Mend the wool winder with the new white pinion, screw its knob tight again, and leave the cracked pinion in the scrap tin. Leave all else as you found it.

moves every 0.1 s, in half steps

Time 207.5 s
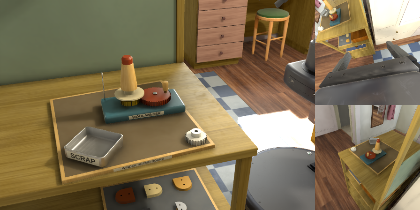C531 R592577570425561476469500595110e645499518

R497504503
B503502500
B510508500
B521515500
B531523500
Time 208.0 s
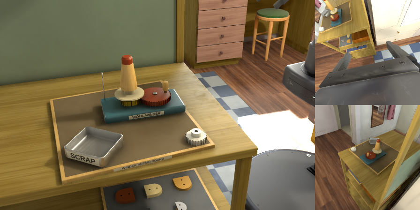C531 R589578564424561476469500595110e643499514

B540529500
B545533501
B549536501
R497502503 B551537500
B551536500
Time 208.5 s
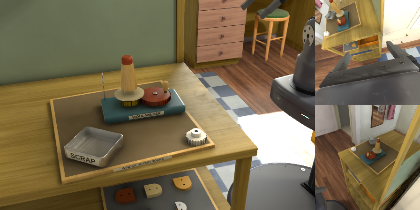C531 R570578536425561475469500595110e628499486

B547535501
B541531501
B534525500
B527520500
B517512500
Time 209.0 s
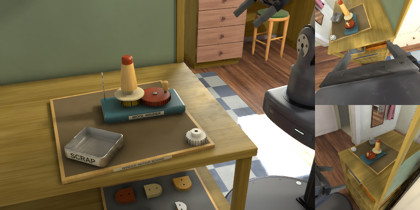C531 R561578514425561476469499595110e616501457

B506505500
hold
hold
hold
hold
R496502492498496499460
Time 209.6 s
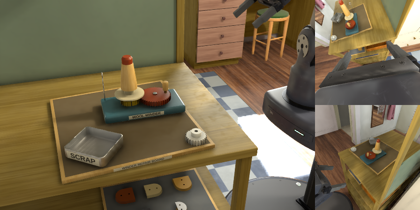C531 R561578514425561475469500595110e615501455

R492502481495492496460
R490506464492484491460
R488508452490478487500
R487508443490474484500
R489506437489470481460
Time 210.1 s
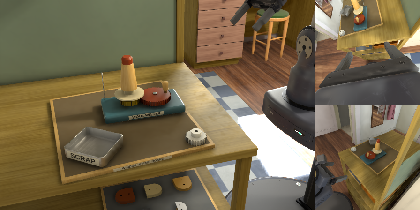C531 R558580503436565460454510589093e621501457

R492506440489470478500
R495506442490470477500
R497504446493472477500
R497502449496472476500
R496500453500472474500
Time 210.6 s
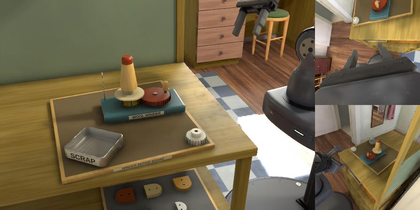C531 R557581487465573441436527572062e627500466

R494498459503474474500
R490496464506474474500
R485494467508476473500
R473492470514478473500
R463490473517480475500
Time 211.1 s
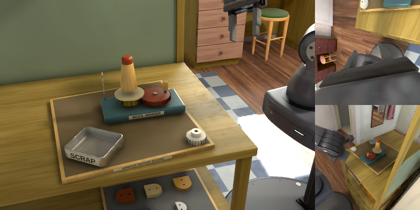C531 R553580477498582443430540559062e624498478

R449488471522484476500
R433484472526488480500
R415484468528494484500
R405484468530498488500
R400486468528502494500
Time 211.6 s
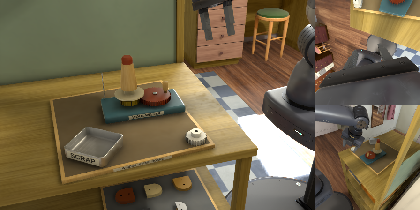C531 R534576469519592466431537562062e603497484

R395488467526506500500
R394492469526512503500
R394494469523514506500
R394496472519516508500
R392498475518518509500
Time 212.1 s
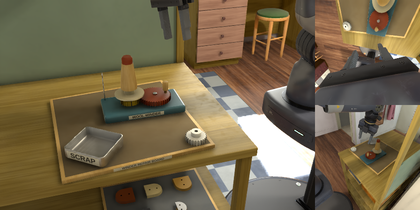C531 R505574459514598486438520576062e580502480

R392502478517520511500
R395504480516522513500
R405506488513522513500
R417506492511520512500
R440506498508516509500
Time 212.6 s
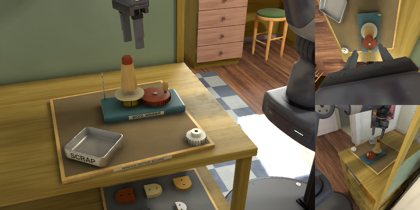C531 R479575454503600498452503588062e560513473

R462504500505510507500
R485500503502504504500
hold
hold
R502498501
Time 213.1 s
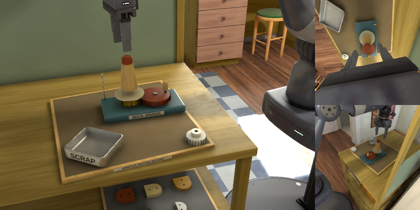C531 R474576454500600500456500590062e556516472

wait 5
R503498503
R505496504
hold
hold
hold
R506506499500500500478
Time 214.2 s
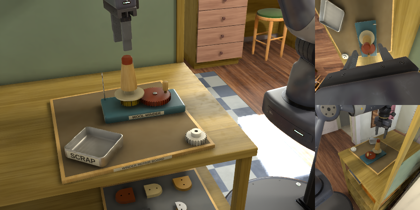C531 R474575454500600500456500590062e556516472

R508516499
R512526502500500503500
R512532502
R510532500
R507530501
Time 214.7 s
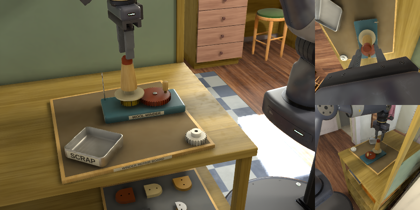C531 R476583454499600500456499590040e558514472

R504524501
R503516500
R502508501
hold
hold
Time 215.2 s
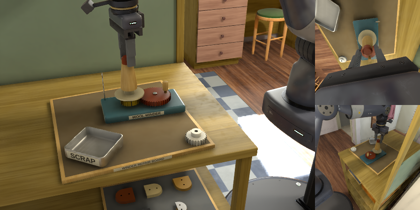C531 R476587454499600500456499590040e558514472

R502498501499500502460
hold
R502498501500500500500
hold
hold
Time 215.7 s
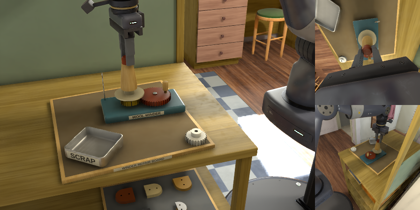C531 R476587454499600500456500590027e558514472

hold
R503500500500478500500
R502498501500450500500
R502498501500422500500
R502498501500400500500
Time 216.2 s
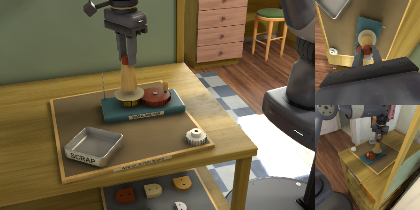C531 R476587454499600500423499563027e558514473

R503498500500390500500
R503498500500386500500
R503498500501386498500
R503498500501388498500
R504498498500388500500
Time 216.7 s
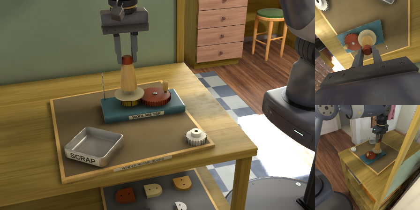C531 R476587454499600500406499465027e558514473

R504498498498388499500
R506498499501386498500
R506498499501386498500
R506498499500388497500
R506496499500388497500
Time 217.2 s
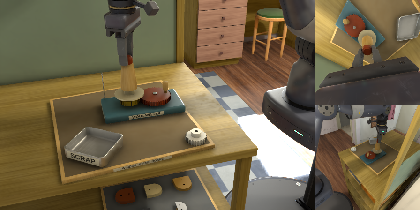C531 R475587454498600500483499401027e558514473

R507496501501388498500
R507496501501388498500
R507496501501388498500
R507496501501386498500
R509496502503388500500
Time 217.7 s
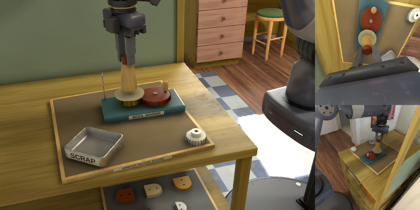C531 R476587453499600499577500436027e558514473

R507496503503388500500
R507496503503386500500
R507496503503386500500
R505496504503390500500
R505496504503388500500
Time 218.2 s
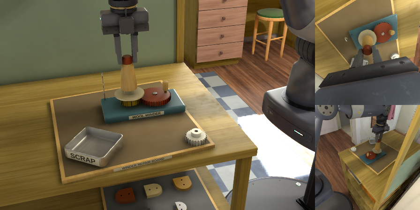C531 R476587453499600499594501534027e558514472

R505496504503388500500
R505494504501386498500
R505494504501388498500
R503494503501392498500
R503494503500410500500
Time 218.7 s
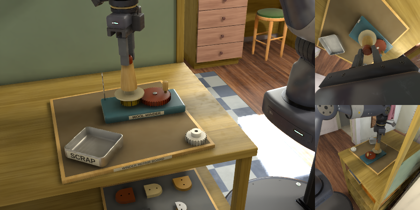C531 R477586454499600500520501598027e559514472

R503494503500436500500
R503494503500466500500
R502494501500488500500
hold
hold
R502494501500500500510
R502494501500500500509
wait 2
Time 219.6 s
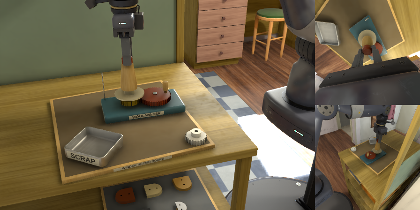C531 R477586454499600500498500600027e558514472

hold
hold
hold
hold
R503502503500514500500
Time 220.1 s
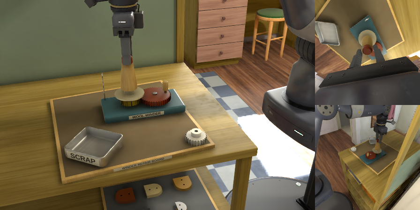C531 R476586454499600500499500600036e558514472

R503500503500538500500
R502498501500566500500
R502498501500590500500
R503500500500606500500
R503500500500612500500
